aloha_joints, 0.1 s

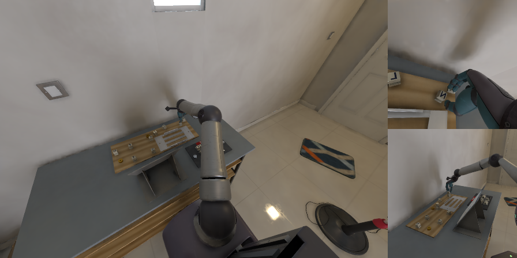R joints 30 68 31 51 -50 33 30, 776 -217 830, 0 0 -100, 93 -37 0, 28, tips 15 25 124, 24 68 126, 6 68 125, -10 40 66, -22 39 59. Torso joints 629. Base. Head -31 44. Camera 13 111 1518, 61 -36 -70, -51 -86 0
[0.529, 1.195, 0.546, 0.888, -0.881, 0.574, 0.521, 0.29, 0.015, 0.025, 0.124, 0.024, 0.068, 0.126, 0.006, 0.068, 0.125, -0.010, 0.040, 0.066, -0.022, 0.039, 0.059, 0.629, 0.000, 0.000, 0.000, -0.537, 0.776]

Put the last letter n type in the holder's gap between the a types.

[0.515, 1.253, 0.535, 0.854, -0.887, 0.540, 0.507, 0.31, 0.015, 0.024, 0.124, 0.024, 0.069, 0.126, 0.006, 0.069, 0.125, -0.010, 0.040, 0.066, -0.021, 0.040, 0.059, 0.629, 0.000, 0.000, 0.000, -0.536, 0.776]
